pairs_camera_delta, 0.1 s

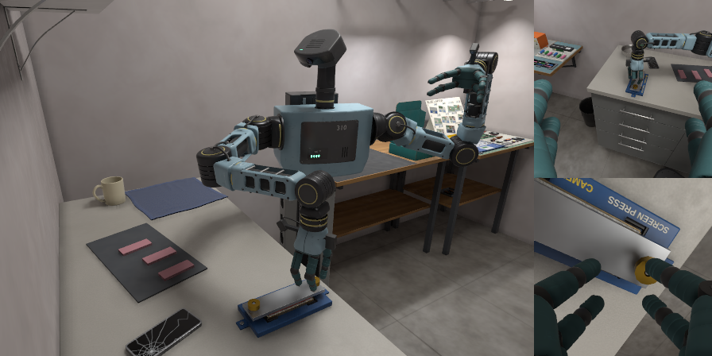R 102 229 805, 1 94 35, 55 -30 78, 36, tips 18 -26 131, 19 26 131, -19 25 131, -19 -25 131. L 531 -249 975, -68 51 -53, -71 -28 64, 112, tips 19 66 131, 19 -66 131, -19 -66 131, -19 66 131. Base. Camera 1440, -1 -94 -35

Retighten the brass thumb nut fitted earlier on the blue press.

R: position x=-48 y=+4 z=-18 rotation rx=-0.1 ry=-28.3 rz=-10.5 grip=-1 index index_x=+0 index_y=+1 index_z=+0 middle middle_x=+0 middle_y=+0 middle_z=+0 ring ring_x=+0 ring_y=+0 ring_z=+0 | L: position x=-1 y=+0 z=+0 rotation rx=-0.1 ry=+0.0 rz=-0.1 | base forward=+0 left=+0 turn_left=+0.0
